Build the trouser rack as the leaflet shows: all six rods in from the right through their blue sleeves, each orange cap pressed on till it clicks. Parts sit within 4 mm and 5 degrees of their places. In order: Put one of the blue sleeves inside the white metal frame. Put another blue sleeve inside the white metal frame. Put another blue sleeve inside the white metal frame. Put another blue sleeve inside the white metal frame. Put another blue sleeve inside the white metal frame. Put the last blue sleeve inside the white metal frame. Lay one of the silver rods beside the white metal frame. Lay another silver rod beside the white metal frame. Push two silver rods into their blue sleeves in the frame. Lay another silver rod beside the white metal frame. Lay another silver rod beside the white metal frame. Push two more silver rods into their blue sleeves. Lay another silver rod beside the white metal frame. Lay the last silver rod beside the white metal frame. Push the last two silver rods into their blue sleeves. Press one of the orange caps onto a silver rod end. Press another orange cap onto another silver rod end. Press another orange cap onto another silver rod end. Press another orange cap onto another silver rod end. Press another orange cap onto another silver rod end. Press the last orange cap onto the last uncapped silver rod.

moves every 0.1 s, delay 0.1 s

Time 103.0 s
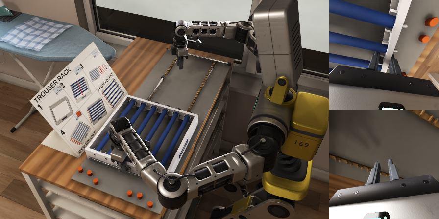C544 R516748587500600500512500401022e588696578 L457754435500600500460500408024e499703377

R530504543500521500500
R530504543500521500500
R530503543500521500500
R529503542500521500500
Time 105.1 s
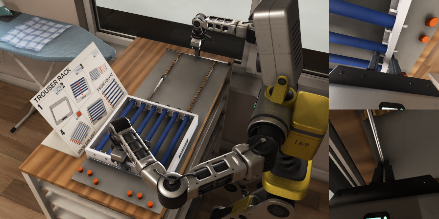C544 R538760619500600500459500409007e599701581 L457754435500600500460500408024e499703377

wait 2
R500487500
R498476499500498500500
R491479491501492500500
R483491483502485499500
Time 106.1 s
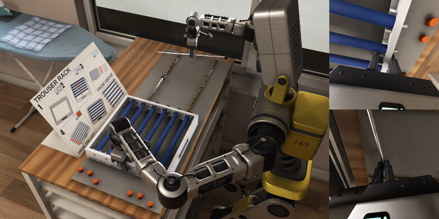C544 R526752607501600506495506400007e593697580 L457754435500600500460500408024e499703377

R466500475504474500500e479498493
R463500476504474501500
R462500476504474502500
R463500475504474502500
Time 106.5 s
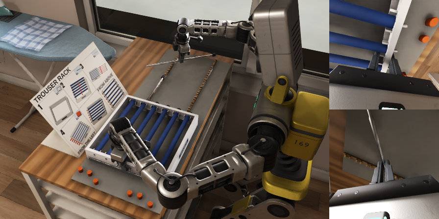C544 R513752597497599511530511405007e585697577 L457754435500600500460500408024e499703377

R465500474503474502500
R466500474503474502500
R466500474503474503500
R466499474503474504500
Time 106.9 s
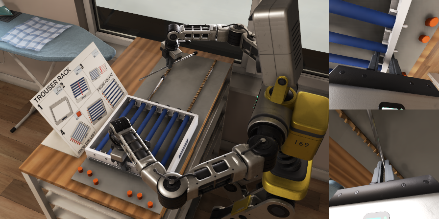C544 R495752585488598513568517428007e573698571 L457754435500600500460500408024e499703377

R466499474503474504500e480498488
R468500474502476504500
R476499475501484503500
R485500479501493501500
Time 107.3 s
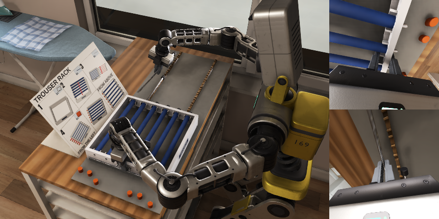C544 R482751574479597511587523456007e566698567 L457754435500600500460500408024e499702377

R493499488
R498499496
hold
R500500500
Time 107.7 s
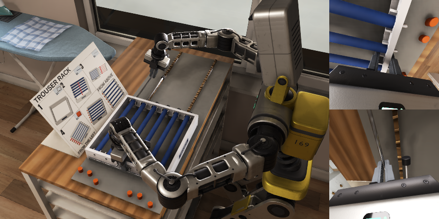C544 R478751568478597510589524461007e563698564 L457754435500600500460500408024e499703377

hold
R500500498
R499500496
R498500495
R498500496
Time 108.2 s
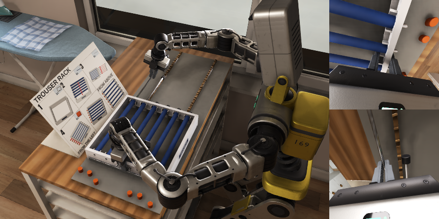C544 R478751567478597510589524461007e563698564 L457754435500600500460500408024e499703377

R498500496
R498500496
hold
hold
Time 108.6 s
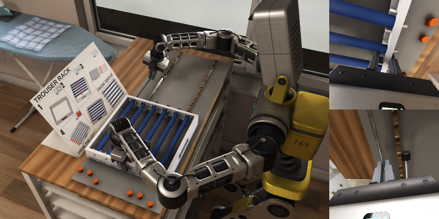C544 R477752566478597510589524461007e562698563 L457754435500600500460500408024e499703377

hold
R496499492
R492499483
R488500472
R484500464
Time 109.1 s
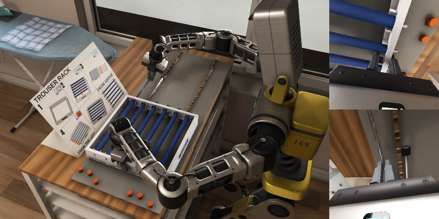C544 R476751562478597510589524461007e560698561 L457754435500600500460500408024e499703377

R482500458e479497478
R481500456e479496474
R481499456
R481500458
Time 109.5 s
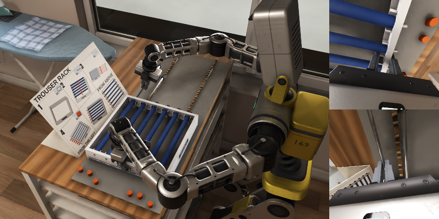C544 R468751544478597510589524461007e551697552 L457754435500600500460500408024e499703377

R484500464
R488500472500500500535
R493500485
hold
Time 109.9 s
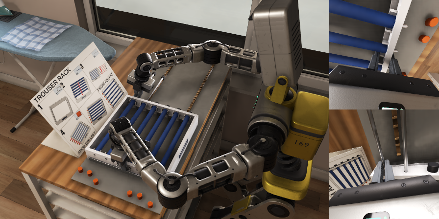C544 R461751528478597510589524461033e543698538 L457754435500600500460500408024e499702377

hold
R501500503
R507500515
R513500529
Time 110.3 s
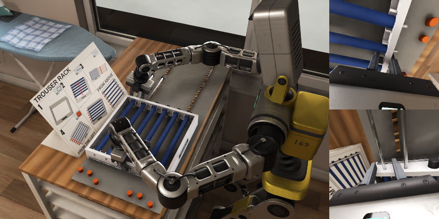C544 R461751528478597510589524461042e544698540 L457754435500600500460500408024e499702377

R518500541e519498534
R520500546e523497535
R522499548
R522500548
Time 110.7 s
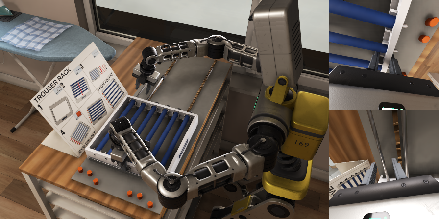C544 R468751544478597510589525461042e551697552 L457754435500600500460500408024e499703377

R522501549
R522500548
R522500544499500499500
R523501537498500496500e516498513
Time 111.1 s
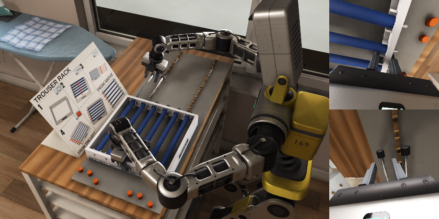C544 R477751566478597510589524461042e562698563 L457754435500600500460500408024e499703377

R523501518497500492500
R520501498496500490500
R508501484497500493500
R494501475498500497500
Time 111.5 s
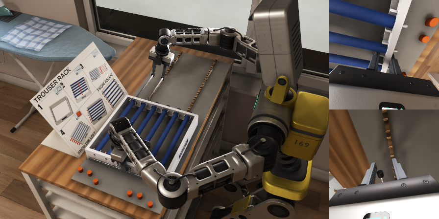C544 R487752574488599506591514461042e566698567 L457754435500600500460500408024e499703377

R485500464
R481500456
R479500452e477497478 Le500500500
R478500452
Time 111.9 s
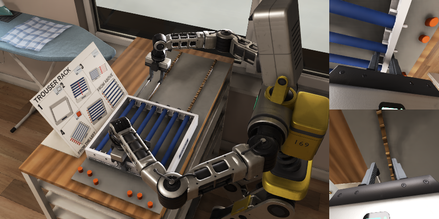C544 R481752557490599504591510460042e557698559 L457754435500600500460500408024e499703377

R478499452
R480500455
R484500464
R488500473
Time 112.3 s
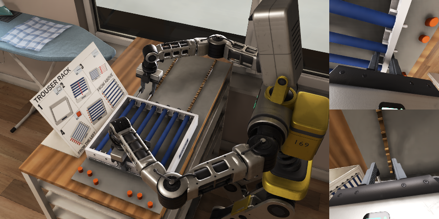C544 R472752537490599504591510460042e548698546 L457754435500600500460500408024e499703377

R491500479
R492500482
R495500489
hold
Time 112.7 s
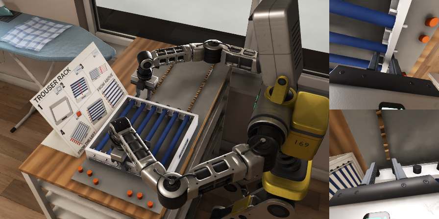C544 R469752528490599504591510460042e545698541 L457754435500600500460500408024e499703377

hold
L500500500500500500515
L500500500500500500512
hold
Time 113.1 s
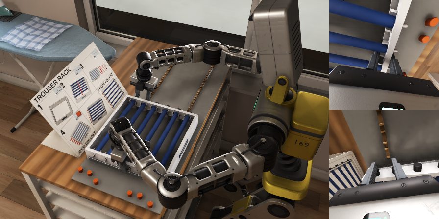C544 R468752528490599504591511460042e544698540 L457754435500600500460500408039e499703377

hold
L500495500
L500486500
L500478500
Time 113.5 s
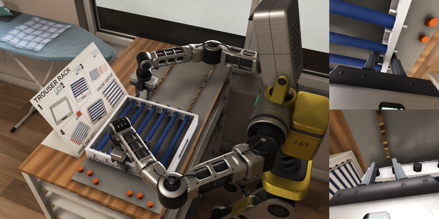C544 R468752528490599504591511460042e544698540 L457753435500600500460500408036e499702377

L500474500
L498476494502501503500
L494482484506504510500
L499490473509506514492
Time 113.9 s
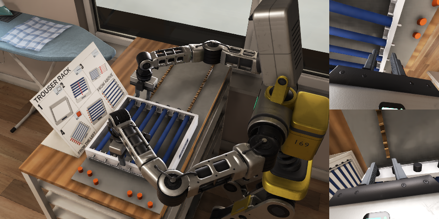C544 R468752528490599504591510460042e544698540 L457743435498600501460500409036e499699375

L513497464510506515500
L524503460509506515500
L529505460509505514500
L531506461509505513500
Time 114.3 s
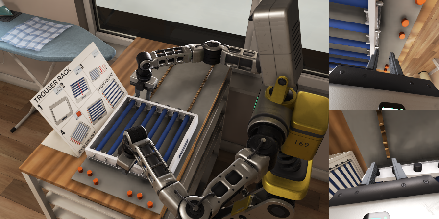C544 R468752528490599504591511460042e544698540 L463741418474595517450502413028e522699347

L532506461508506513500
L532506460508506513500e581485466
L532506461509505513500e584488478
L525510469509505513500
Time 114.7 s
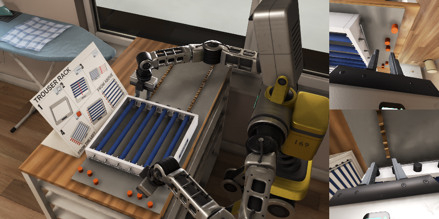C544 R468752528490599504591511460042e544698540 L476744403459586530444502417028e547695334

L512518482508504513500
L503518493505503509500
L500509498502502504500
hold
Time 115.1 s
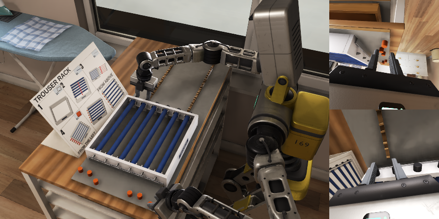C544 R468752528490599504591511460042e544698540 L483750395447574542438500421028e569692331

hold
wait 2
L499500500
L498500500
hold
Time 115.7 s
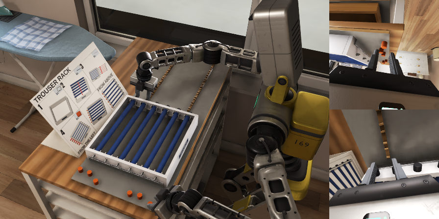C544 R468752528490599504591511460042e544698540 L483750394446573542438500422028e569692331

hold
L500501500
hold
L500502501
L497508503
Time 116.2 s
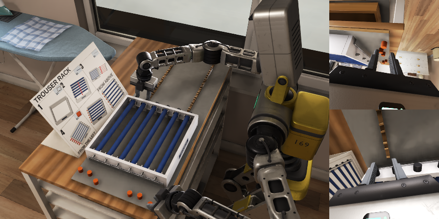C544 R468752528490599504591511460042e544698540 L482750394446573542438500422028e569692331

L494516505
L493519506
L494518505
L497511503
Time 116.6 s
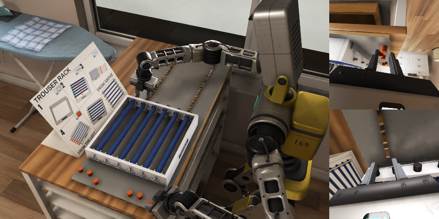C544 R468752528490599504591511460042e544698540 L480756397446573542438500422028e564693331

hold
hold
L499500500500500500472
L499500500
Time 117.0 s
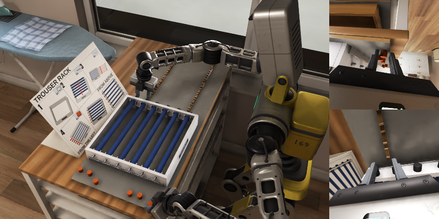C544 R468752528490599504591511460042e544698540 L479759397446573542438500422027e561693331

hold
hold
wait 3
L500488500504496494500
L498476501508492488500e503502499
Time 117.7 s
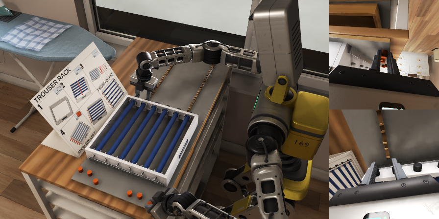C544 R468752528490599504591511460042e544698540 L479758397447573542438501421017e561693331

L489478507511490484500
L478486514512489482500
L470493519513488481500
L466498521513487481500
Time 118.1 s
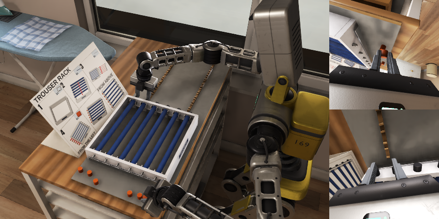C544 R468752528490599504591511460042e544698540 L473750402459578548455528415017e550696333

L464500522513487481500
L464500522513488481500
L464500522512488482500
L464500521512488482500
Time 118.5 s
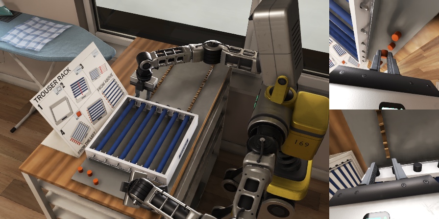C544 R468752528490599504591511460042e544698540 L459749410471578556480552417017e534698339

L464500521513487481500
L463499521513487481500
L463499522512488482500
L463499522512488482500e467505537
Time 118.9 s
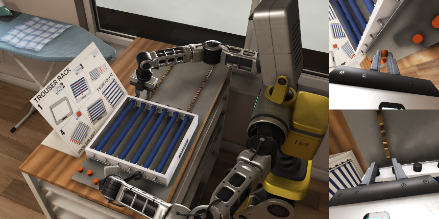C544 R468752528490599504591511460042e544698540 L441749421482572567517570430017e513702355

L463499521512487482500
L463498520512487482500
L469500521512487482500
L476502521512487482500
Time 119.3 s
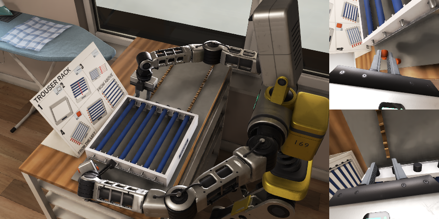C544 R468752528490599504591511460042e544698540 L427748429488563576545572447017e503705369

L488505520511489484500e491516531
L500508517509491487500e499516509
L503506509505494493500e502509497
Le501504497
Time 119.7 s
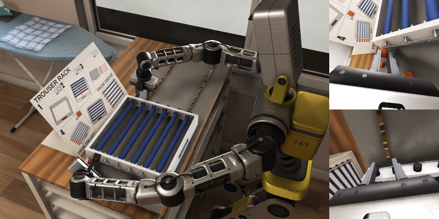C544 R468752528490599504591511460042e544698540 L422751439489552584570565469017e499712382

L500500500500500500500
hold
hold
L500500501
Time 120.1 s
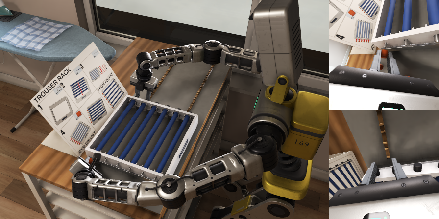C544 R468752528490599504591511460042e544698540 L422751439489552585570564470017e499712382

L501500503
L502500505
L502500505
L502500504
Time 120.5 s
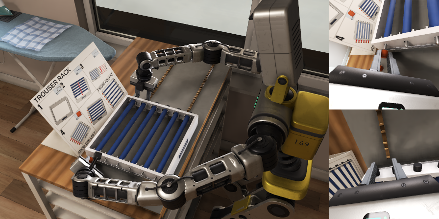C544 R468752528490599504591511460042e544698540 L422750440488552585570565470017e499712381

R499500497 L502500504
L502500505
L502501505
L502501505
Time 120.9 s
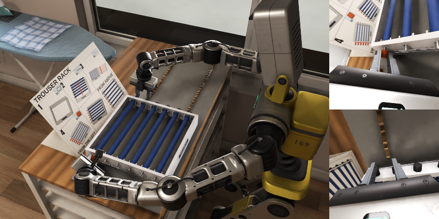C544 R468752528490599505591511460042e544698540 L423750443489552585570565470017e499712380

L502501504
hold
hold
hold
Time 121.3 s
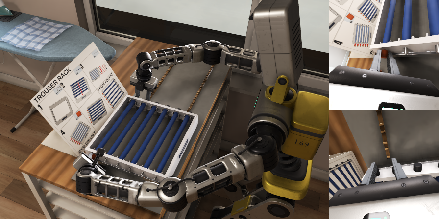C544 R468752528491599505591511460042e544698540 L424750444488552585570565470017e500712379

L501501502500500500514
L500501502500500500511
hold
L500500500
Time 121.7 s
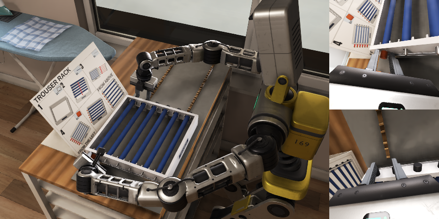C544 R468752528490599505591511460042e544698540 L424750445488552585570565470028e500712380

L500498495
L499494484
L497492479498502502500
L497495483493505508500
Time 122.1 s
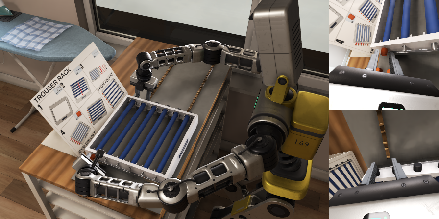C544 R468752528490599505591511460042e544698540 L424748439489553584569565468028e500711378

L502498487488507513500
L513500484485509517500
L524500480484511518500e519484460
L532499478484511518500
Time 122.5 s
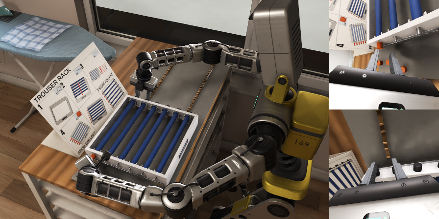C544 R468752528490599505591511460042e544698540 L427748433485565575551570449028e502708371

L536499477484511519500
L538499477484511519500
L538499478484511518500
L537499478483511518500
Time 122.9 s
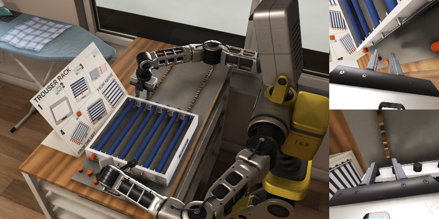C544 R468752528491599505591511460042e544698540 L445747422474577558517563424028e519701349

L537498478483511518500
L536497478484511518500
L536497478484511519500
L536497478483511519500
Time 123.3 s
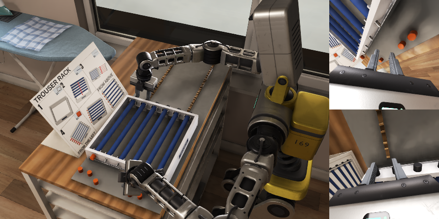C544 R468752528491599505591511460042e544698540 L459746413461581544492545411028e531698341

L534499479483511518500
L529502481483511518500
L519507487485510517500e526499492
L505513494487508514500e509502497
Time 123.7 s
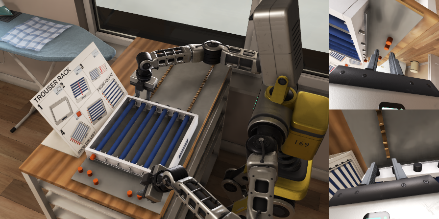C544 R468752528490599505591511460042e544698540 L473746405444577531468515406028e548695334

L497513499491506510500
L498508501496503505500
hold
hold
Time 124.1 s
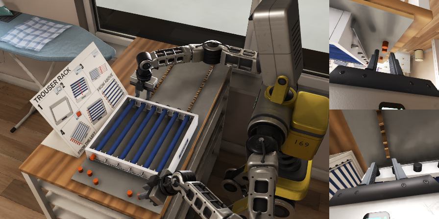C544 R468752528490599505591511460042e544698540 L473750405437573527460500408028e550695333

hold
hold
L495509501
L492517503
L491520504
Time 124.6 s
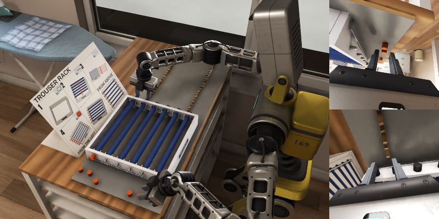C544 R468752528491599505591511460042e544698540 L472754405437573527460500408028e547696334

L492517503
L495510502
hold
hold
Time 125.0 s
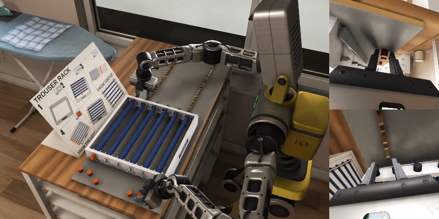C544 R468752528491599505591511460042e544698540 L469758406437573527460500408028e544697335

L500500499500500500472
hold
hold
hold
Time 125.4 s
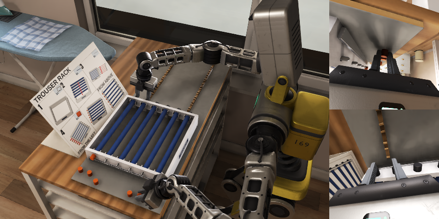C544 R468752528490599505591511460042e544698540 L469758406437573527460500408017e544697335

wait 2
L500487500505497494500
L498475502510494488500
L491478507514492485500
L483488511517491483500
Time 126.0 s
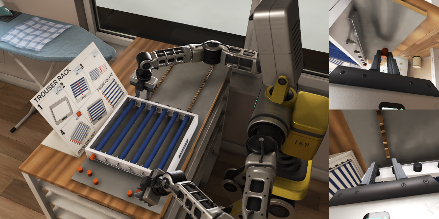C544 R468752528490599505591511460042e544698540 L469752407444577531467514407017e545696335

L478495513518491482500
L476499515518491482500
L475500516517491482500
L475500515517490482500
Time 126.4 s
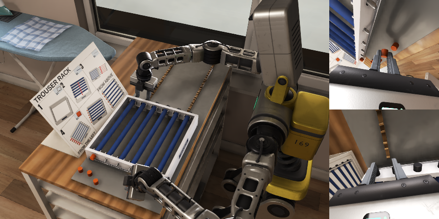C544 R468752528490599505591511460042e544698540 L459750413460579546488545411017e535698338

L474499515518490482500
L474499515518490482500
L474499515517490482500
L474499515517490482500
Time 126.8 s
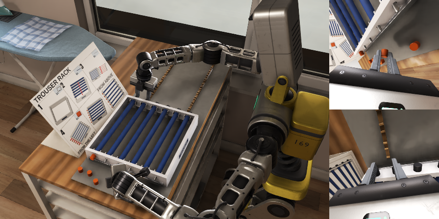C544 R468752528490599505591511460042e544698540 L447749419474574562516566427017e523700346

L474499515517491482500e476507523
L474499515518491483500e477507524
L477499517518490483500
L482501518517490483500
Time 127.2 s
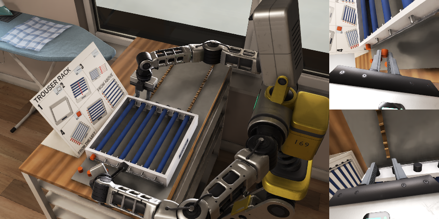C544 R468752528490599505591511460042e544698540 L436749426483561577544575450017e513704356

L492504518514491485500
L502507517511493488500e498516506
L504505510506496493500
L501502503
